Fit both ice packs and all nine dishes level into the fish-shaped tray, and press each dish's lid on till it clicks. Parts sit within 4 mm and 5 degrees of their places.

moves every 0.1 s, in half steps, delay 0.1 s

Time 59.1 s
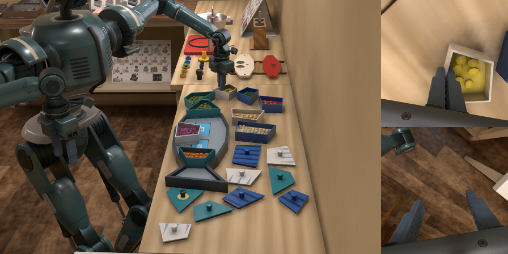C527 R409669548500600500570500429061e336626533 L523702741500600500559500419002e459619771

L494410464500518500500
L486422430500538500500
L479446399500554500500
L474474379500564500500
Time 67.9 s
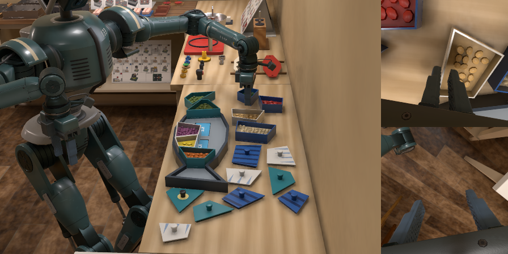C527 R409669548500600500570500429061e336626533 L544696685501600500479500402012e497634743

L501542499
L500536500
L500520500
hold
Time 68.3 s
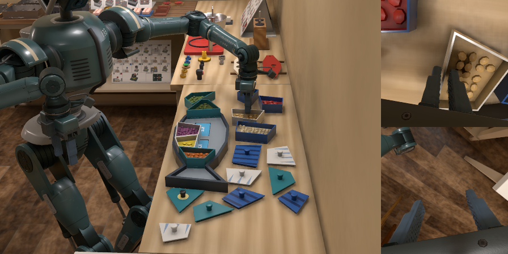C527 R409668548500600500570500429061e337627533 L544704684500600500479500402012e497635742

L499500501
L499500501500500500488
hold
hold
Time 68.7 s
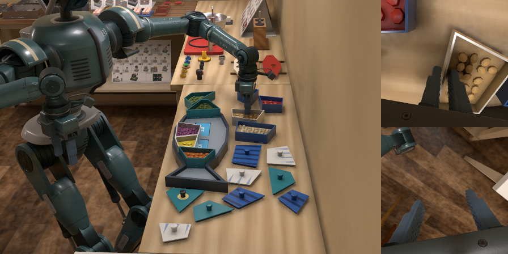C527 R409669548500600500570500429061e337627533 L544704685501600500479500402007e497635742

hold
hold
hold
L500480500
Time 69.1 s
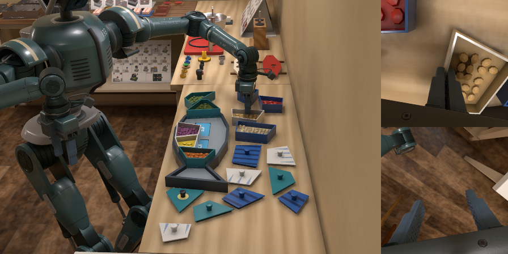C527 R409669548500600500570500429061e337627533 L544704685501600500479500402003e497635742

L499456499501502501500
L495426494500508500500
L483410488500520500500
L461420476500542500500
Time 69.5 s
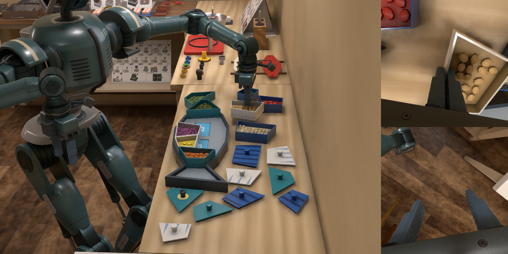C527 R409669548500600500570500429061e337627533 L542690684501600500472501404003e497632743

L440442463500562500500
L429470457500574500500
L425488455499578501500
L425500455499580501500
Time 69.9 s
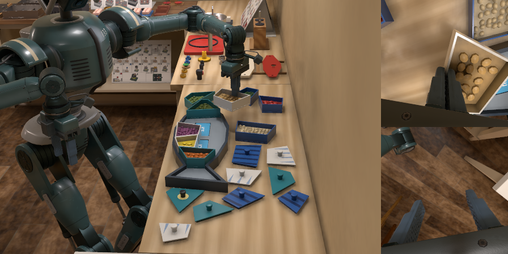C527 R409669548500600500570500429061e337627533 L528683675501600500428501430003e497631743

L425502455499580501500
L425502455499578501500
L428504456499574501500
L437508463501566501500e516502476
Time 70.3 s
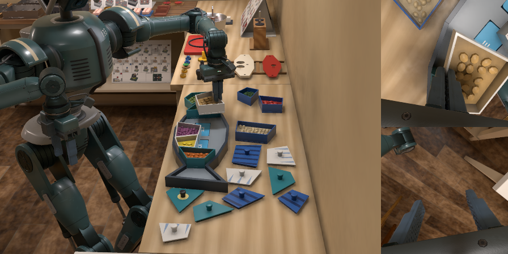C527 R409669548500600500570500429061e337627533 L512683665501600500402501482003e499633739

L448512472501554501500
L464516479499538501500
L476518487499524501500
L489512494
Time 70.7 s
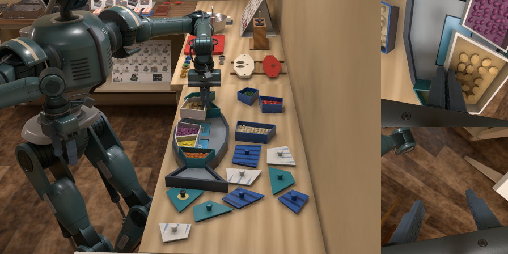C527 R409669548500600500570500429061e336626533 L504687661501600500401501513003e502634736

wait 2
L500498500
hold
L501502499501500501500
L501504499
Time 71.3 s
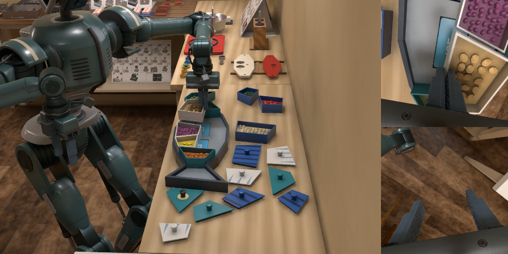C527 R409669548500600500570500429061e336626533 L503688660501600500401501513003e502634735

L500508500
L500510500
L500510500
L500510500
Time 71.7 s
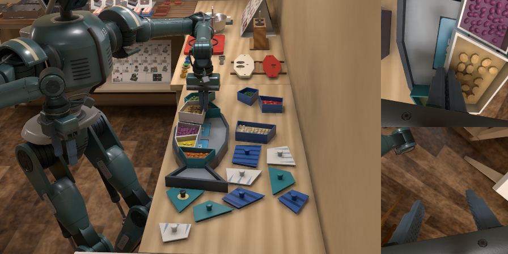C527 R409669548500600500570500429061e336626533 L503690660500600500401500514003e502635735

L497510500
L497510500
L497510500
L497510500
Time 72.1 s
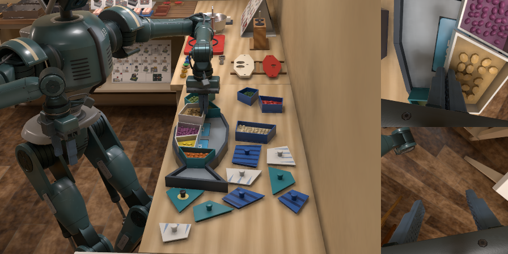C527 R409669548500600500570500429061e336626533 L503692660500600500401500514003e502636735

L496510501
L496510501
L499510501
L500510500
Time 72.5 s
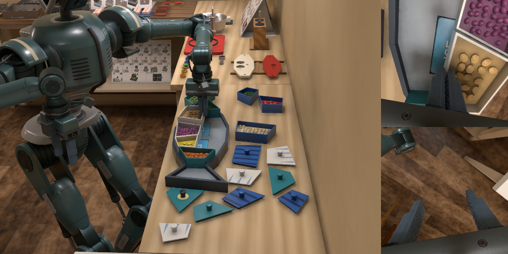C527 R409669548500600500570500429061e336626533 L502695660500600500401500514003e502637735

L500510500
L497510500
L497510500
L497508500
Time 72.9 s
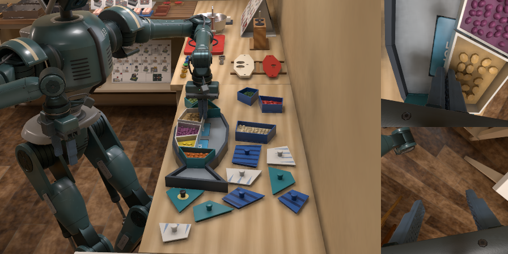C527 R409669548500600500570500429061e336626533 L502697661500600500401500514003e501638735

L499506499
L499504499
L500504500
L499504501
